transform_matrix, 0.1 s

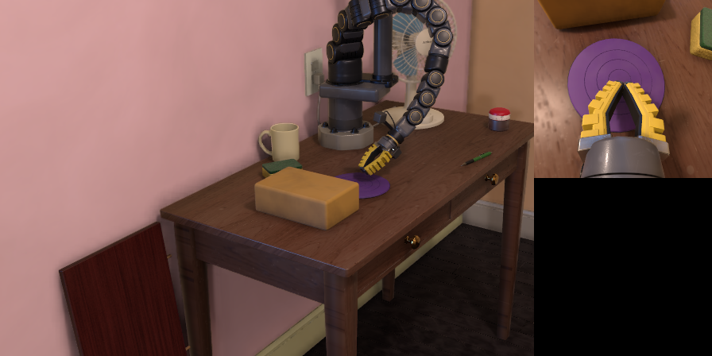R 293 174 48, 64 -47 -61, -55 -83 6, 0. Camera 2009 788 757, -82 -43 -37, -45 89 -5
matrix: 0.533 -0.553 0.640 0.293 -0.295 -0.831 -0.472 0.174 0.793 0.062 -0.606 0.048; gripper: 0.000

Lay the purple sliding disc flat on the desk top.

matrix: 0.497 -0.571 0.654 0.294 -0.348 -0.821 -0.453 0.173 0.795 -0.002 -0.607 0.040
